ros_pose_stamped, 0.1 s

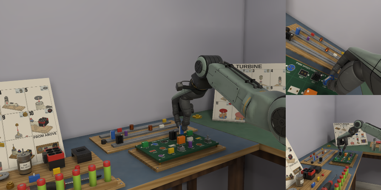R 530 -317 824, 6 -3 -100, 82 -57 7, 3, tips 19 38 148, 23 70 150, 8 52 79, -13 50 70. Base. Camera 130 513 1104, 56 -81 -18, -83 -56 -4
pose: {position: {x: 0.5299, y: -0.3167, z: 0.8242}, orientation: {x: 0.886, y: 0.462, z: 0.020, w: 0.028}}
gripper: {position: 0.0035}
thumb: {thumb_x: 0.0193, thumb_y: 0.0382, thumb_z: 0.1481}
index: {index_x: 0.0225, index_y: 0.0697, index_z: 0.1502}
middle: {middle_x: 0.0083, middle_y: 0.0519, middle_z: 0.0785}
ring: {ring_x: -0.0132, ring_y: 0.0499, ring_z: 0.0699}
base: {forward: 0.0000, left: 0.0000, turn_left: 0.000}

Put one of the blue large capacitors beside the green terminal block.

pose: {position: {x: 0.5293, y: -0.3159, z: 0.8209}, orientation: {x: 0.886, y: 0.462, z: 0.019, w: 0.026}}
gripper: {position: 0.0000}
thumb: {thumb_x: 0.0213, thumb_y: 0.0494, thumb_z: 0.1449}
index: {index_x: 0.0236, index_y: 0.0591, index_z: 0.1463}
middle: {middle_x: 0.0082, middle_y: 0.0529, middle_z: 0.0764}
ring: {ring_x: -0.0132, ring_y: 0.0508, ring_z: 0.0675}
